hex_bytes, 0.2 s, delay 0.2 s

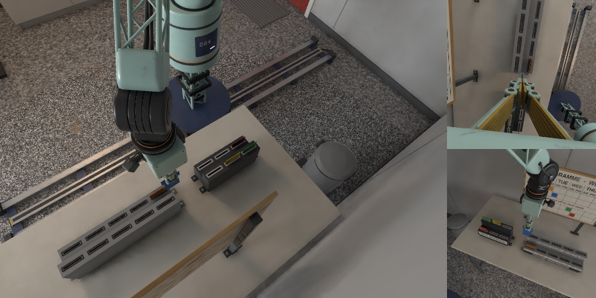R -110 737 283, 1 100 1, -59 -1 81, 0. Base. Camera 971, 6 89 45, 100 -6 0

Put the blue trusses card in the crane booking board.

A1079380A800800800FFF800800800
